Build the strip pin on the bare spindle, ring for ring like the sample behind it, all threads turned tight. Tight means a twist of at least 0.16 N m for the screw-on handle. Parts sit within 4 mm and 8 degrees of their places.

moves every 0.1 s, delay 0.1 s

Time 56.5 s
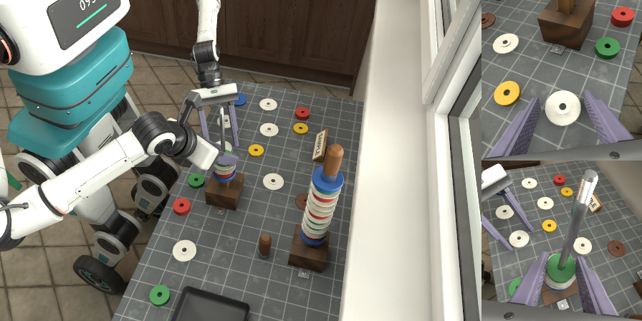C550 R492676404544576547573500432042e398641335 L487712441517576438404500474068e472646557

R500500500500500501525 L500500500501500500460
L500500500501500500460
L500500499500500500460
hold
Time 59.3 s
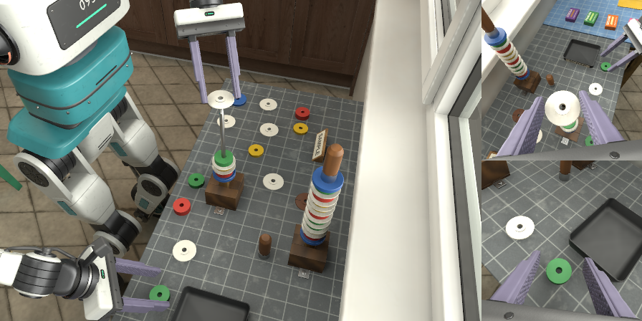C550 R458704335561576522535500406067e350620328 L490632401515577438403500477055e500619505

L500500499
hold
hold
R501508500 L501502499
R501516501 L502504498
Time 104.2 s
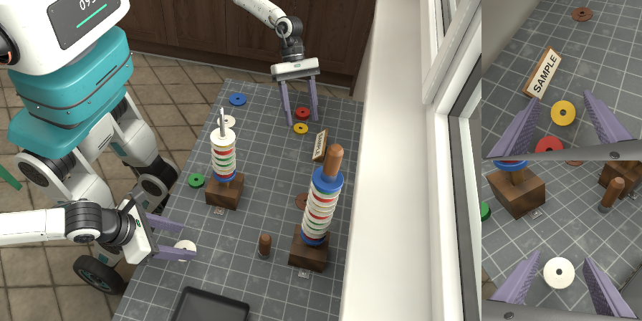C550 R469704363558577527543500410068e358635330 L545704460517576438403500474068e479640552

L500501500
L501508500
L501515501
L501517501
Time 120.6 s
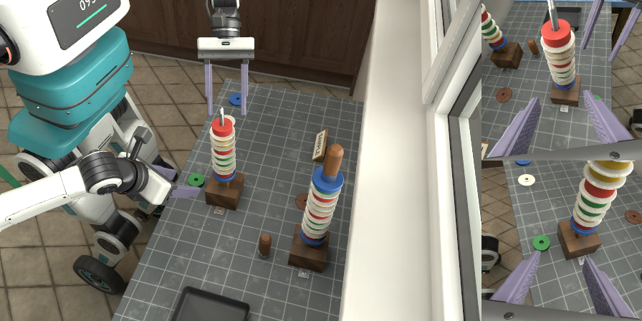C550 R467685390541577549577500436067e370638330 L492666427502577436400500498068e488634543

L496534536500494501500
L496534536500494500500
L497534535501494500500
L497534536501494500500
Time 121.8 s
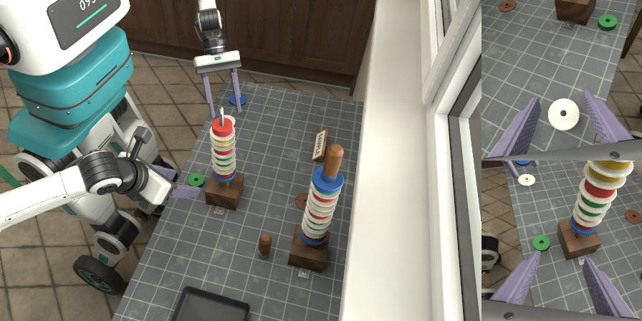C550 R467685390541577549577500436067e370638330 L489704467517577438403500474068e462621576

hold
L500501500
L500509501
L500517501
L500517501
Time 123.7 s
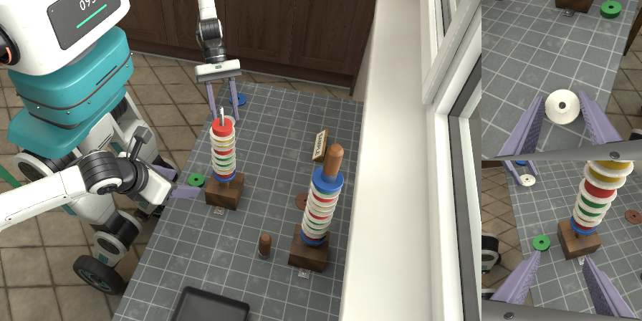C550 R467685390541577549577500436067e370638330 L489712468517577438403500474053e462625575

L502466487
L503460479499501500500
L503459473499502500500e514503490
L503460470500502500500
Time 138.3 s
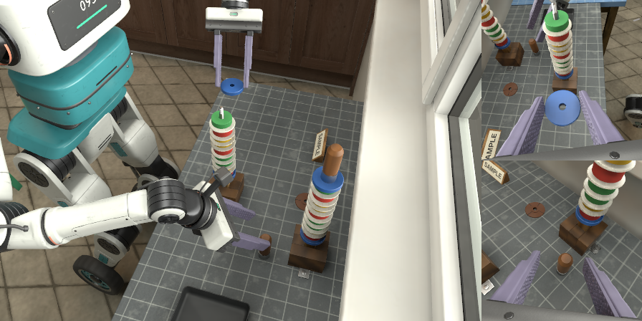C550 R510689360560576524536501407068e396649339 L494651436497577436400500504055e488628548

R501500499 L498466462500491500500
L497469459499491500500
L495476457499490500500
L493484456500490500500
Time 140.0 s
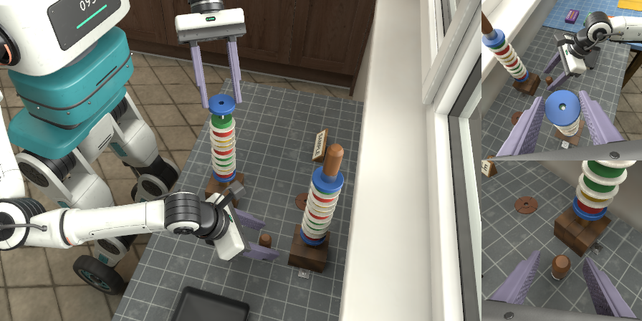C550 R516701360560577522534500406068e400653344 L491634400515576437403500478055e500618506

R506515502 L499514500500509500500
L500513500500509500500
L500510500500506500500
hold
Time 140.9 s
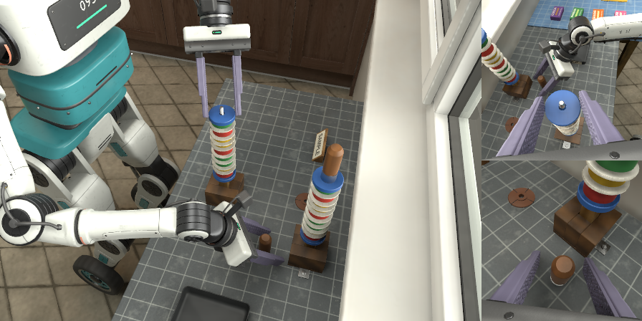C550 R519708362560577522534500406068e403655347 L490641400506577436400500491055e499623509

R500499500500500500460
hold
R500500500500500500460
R500501500500500500468
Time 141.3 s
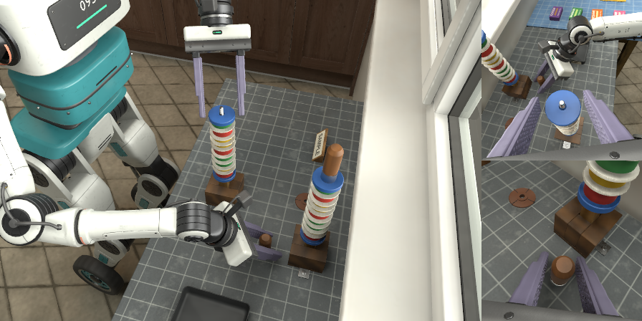C550 R519708362560577522535500406032e403655347 L490641400505577436400500492068e499623509

hold
hold
R500500500
hold
R497494500 L500499507
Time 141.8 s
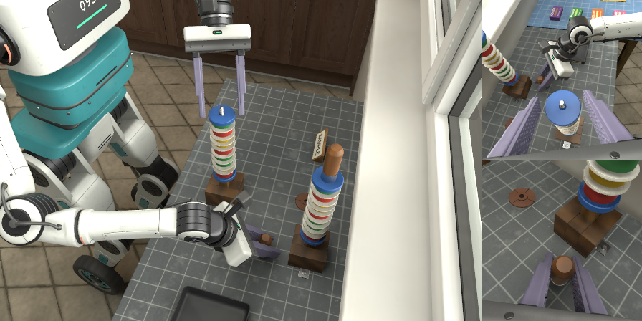C550 R519708362560577522535500406027e403655347 L490641400505577436400500492068e499623509

R492483501 L502498520500499500500
R490470504 L508497533500498500500
R489461509500499500500 L518497542500497500500
R489456514500498500500 L527499544500496500500
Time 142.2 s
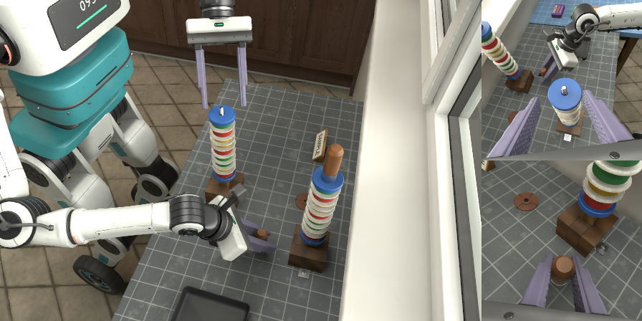C550 R516701362560577522535500406027e400653344 L492640408507576436401500490068e499623518

R490455517501498500500 L533500542500495500500
R491454519501498500500 L536502540500495500500
R492454520500497500500 L536503539501495500500
R493454520500497500500 L532503534501495500500
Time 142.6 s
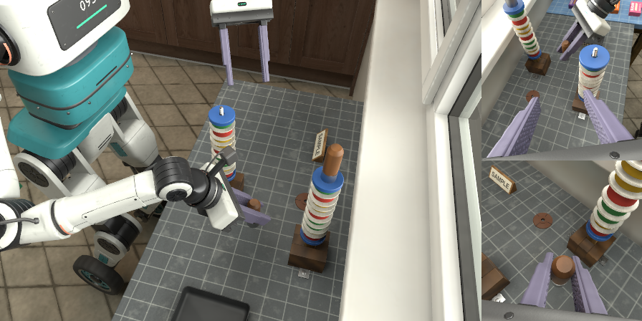C550 R511681370560576524537500407027e399648340 L506640427511576436401500483068e494623537

R492455520 L524502525500496500500
R492455520501498501500 L515501515
R491455520e516487501 L506500506
R491455520500498500500
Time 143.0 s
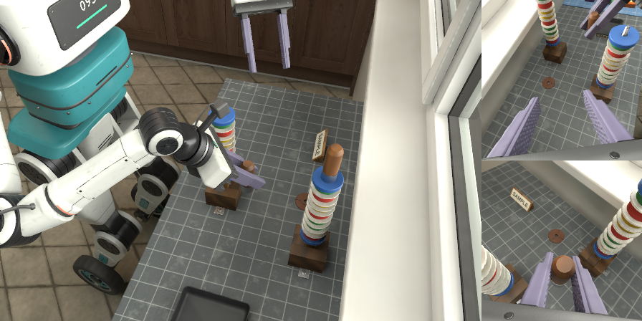C550 R508661378559577525540500408027e404641338 L517641439514576437403500478068e490623547

R490456521500498500500
R489458523500498500500
R487460526500497500500
R485465529
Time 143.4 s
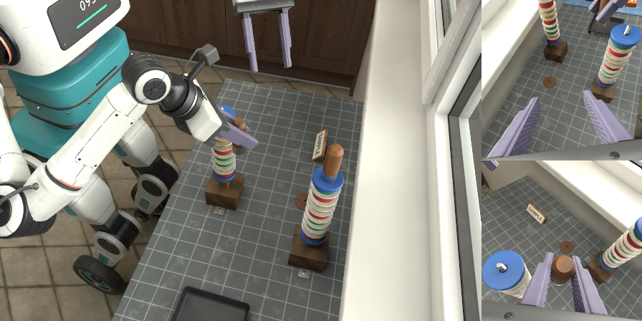C550 R503641388558577527542500409027e412634339 L517641439515576437403500478068e490623547

R483473531500498500500
R484484529500498500500
R488493522
R493498513501499500500
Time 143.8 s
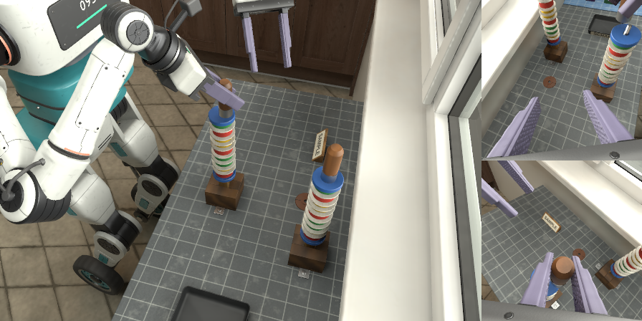C550 R496629401558577528545499411027e419628341 L517641439515576437403500478068e490623547

R497499506
hold
hold
R500500499
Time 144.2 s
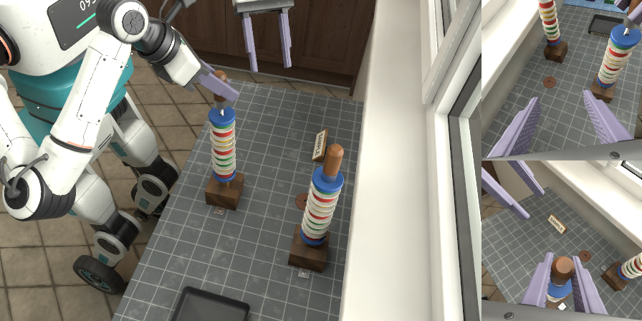C550 R495629405557576530546500411027e420627342 L517641439515576437403500478068e490623547

hold
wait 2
R500501500
hold
hold
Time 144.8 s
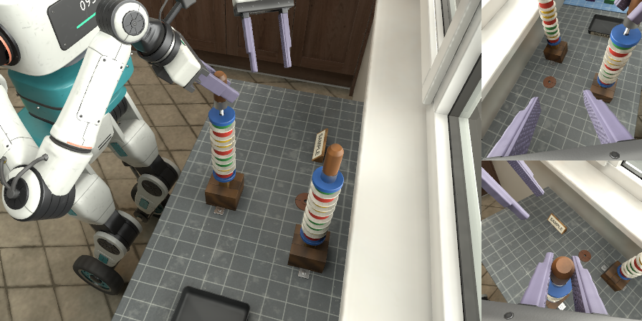C550 R495629405557576530546500411027e420628342 L517641439515576437403500478068e490623547

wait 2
R501501499
R502503499
R501504500
R500505500
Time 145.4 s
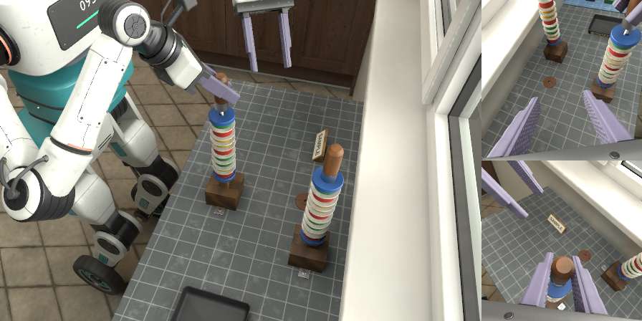C550 R495630404557576530546500411027e420628342 L517641439515576437403500478068e490623547

R500506500
R500506500
R500505500
R500505500
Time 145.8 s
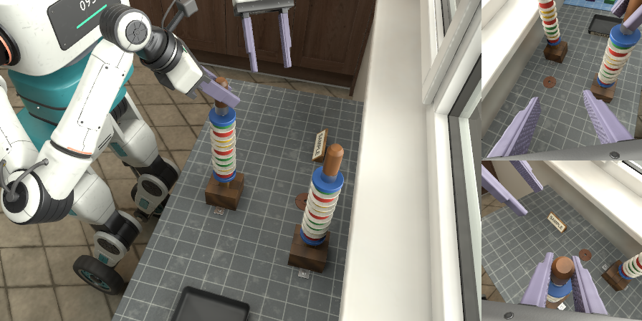C550 R495633405557576530546500411027e419630342 L517641439515576437403500478068e490623547

R500504500
hold
hold
R500500500
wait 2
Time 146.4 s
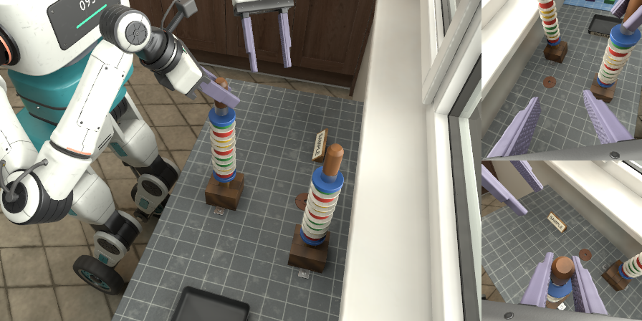C550 R495633405557576530546500411027e418630342 L517641439515576437403500478068e490623547

hold
R500500500500500500515 L500500500
hold
hold
hold
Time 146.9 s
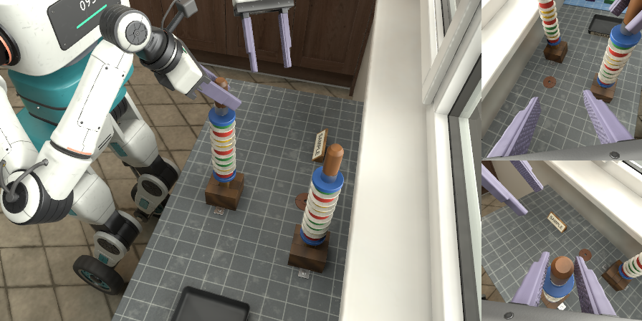C550 R495633405557576530546500411042e419630342 L517641439515576437403500478068e490623547

R500501500499500501500
R498504499496500507500
R497506499493500513500
R496505498491500516500e520470509
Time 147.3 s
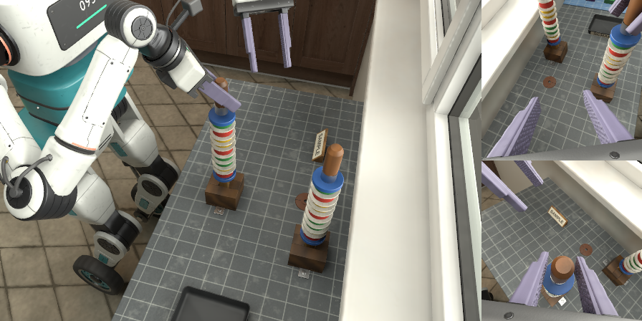C550 R494634404552582526546500411042e420628343 L517641439515576437403500478068e490623547

R495503498491500517500e516460505
R495501498491500517500e514457506
R495501497491500517500e514460510
R495500497492500517500e513462514 Le499498502
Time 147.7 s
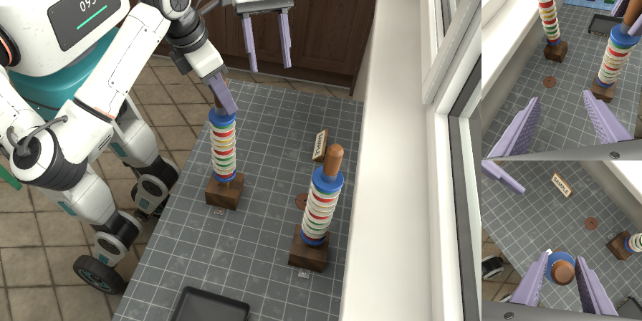C550 R492635403528595514546500411042e428612346 L517641439515576437403500478068e490623547

R495501497492500516500e512464517
R495501498492500514500e512471519
R496500498493500512500e511477519
R498499499496500507500e506485512
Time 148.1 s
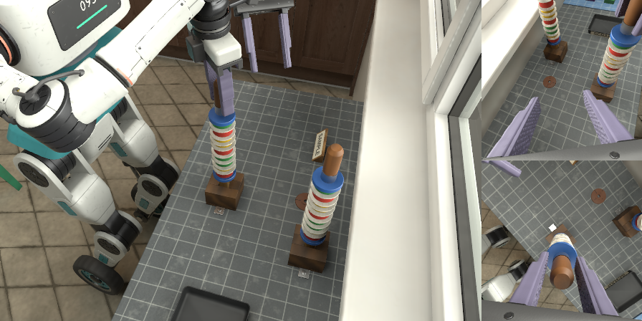C550 R490635402504600502546500411042e434597353 L517641439515576437403500478068e490623547

hold
R500500499500500500500
hold
R500500500500500500478
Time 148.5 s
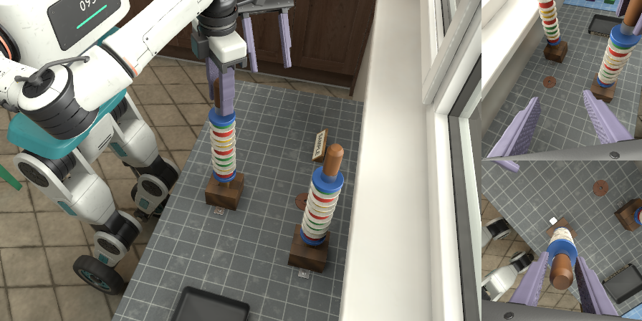C550 R490635402500600500546500411042e436593356 L517641439515576437403500478068e490623547

hold
hold
hold
hold
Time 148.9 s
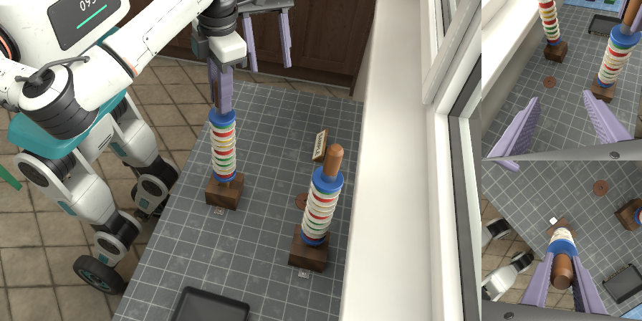C550 R490635402500600500546500411027e436593356 L517641439515576437403500478068e490623547

hold
R500501500500503500500
R500501500500521500490e494482498
R500501500500541500500e489467498
R500501500500549500500
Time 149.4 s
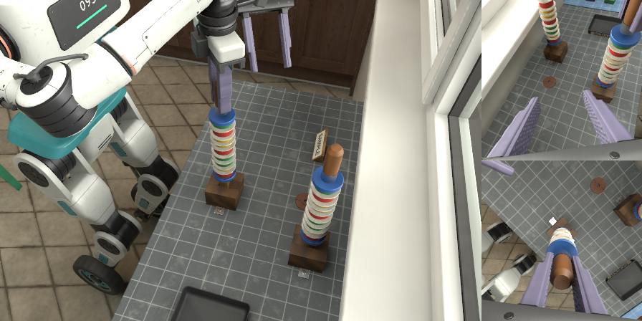C550 R490635402500600500533500406027e435590356 L517641439515576437403500478068e490622547

R500501500500550500500e496487501
R500501499500550500500
R500501499500550500500
R500501500500550500500
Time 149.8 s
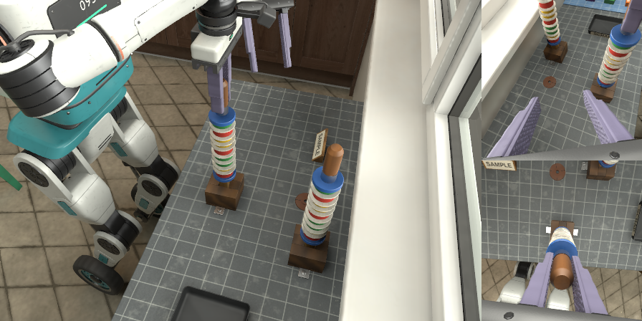C550 R490635402500600500459500409027e432582356 L517641439515576437403500478068e490622547

R500501500500550500500
R500501500500550500500
R500501500500550500500
R500501500500550500500
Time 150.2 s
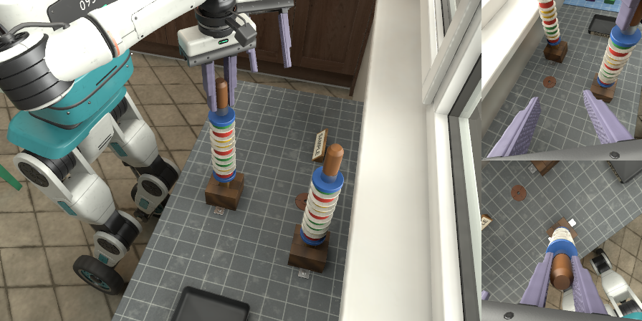C550 R490635402500600500407500463027e431579356 L517641439515576437403500478068e490622547

R500501500500550500500
R501501500500550501500
R500501500500546501500
R500501500500528500500
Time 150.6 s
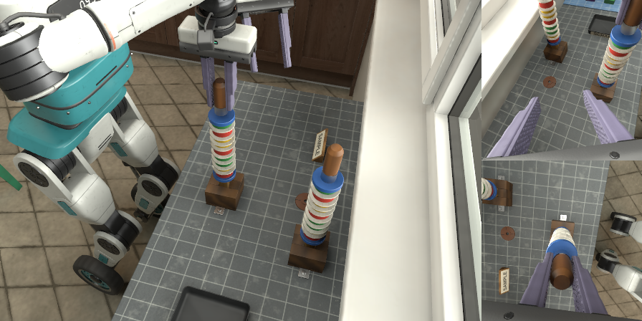C550 R490635402500600500408500539027e430576357 L517641439515576437403500478068e490622547

R500501499500510500500
hold
R500501500
R500501500500499500511
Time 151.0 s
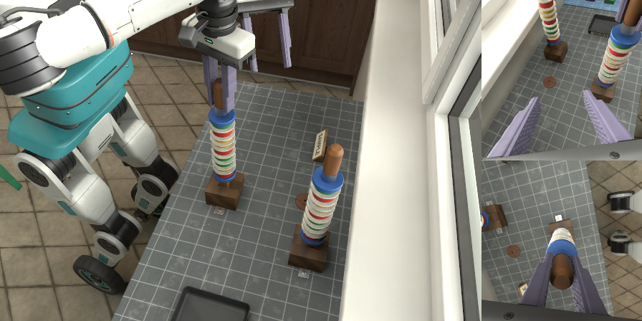C550 R490635402500600500421500561027e429575358 L517641439515576437403500478068e490622547

hold
hold
hold
R500500500500496500500
R500499500500477500500
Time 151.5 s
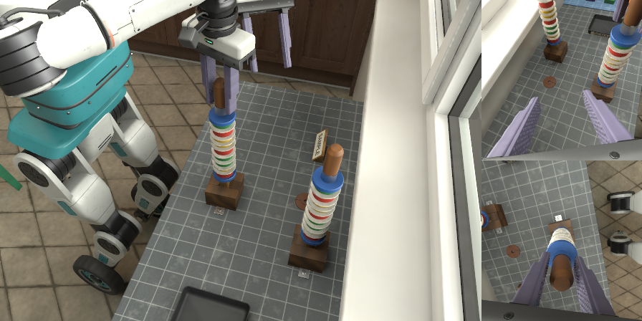C550 R490636402500600500420500560038e430575358 L517641439515576437403500478068e490622547

R500499500500457500500
R500500500500448500500
R500500499500447500500
R500500500500447500500
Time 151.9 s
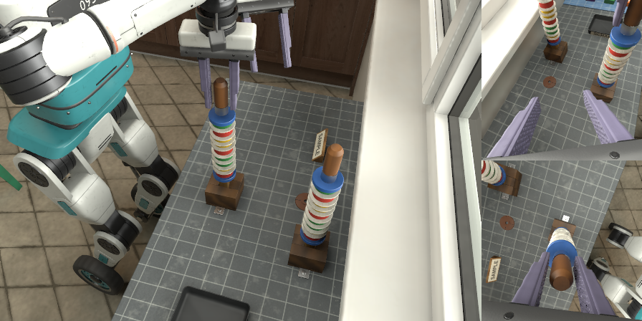C550 R490636402500600500400500500038e430578357 L517641439515576437403500478068e490622547

R500500500500447500500
R500500501500446500500
R500500500500446500500
R500500500500447500500e501504499
